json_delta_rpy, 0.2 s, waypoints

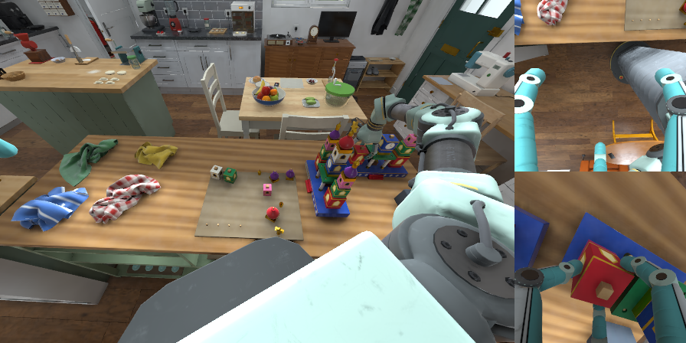R 424 -737 116, 5 -14 -99, -46 -88 10, 58, tips 0 -33 145, 33 19 150, -35 18 150. L 371 258 532, 0 0 -100, 0 -100 0, 142, tips 0 82 147, 71 -41 147, -71 -41 147. Base. Head -26 49. Camera 95 -36 671, 58 -28 -76, -44 -90 0

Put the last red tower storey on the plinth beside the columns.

{"right": {"position": {"x": 0.8, "y": 0.8, "z": -0.6}, "rotation": {"roll": -0.6, "pitch": 0.4, "yaw": 0.0}, "grip": 0.30, "thumb": {"thumb_x": 0.0, "thumb_y": 5.3, "thumb_z": -1.5}, "index": {"index_x": -11.7, "index_y": -4.9, "index_z": -2.2}, "middle": {"middle_x": 11.2, "middle_y": -4.2, "middle_z": -2.2}}, "left": {"position": {"x": 0.1, "y": -0.2, "z": 0.0}}, "head": {"pan": 0.1, "tilt": 0.0}}
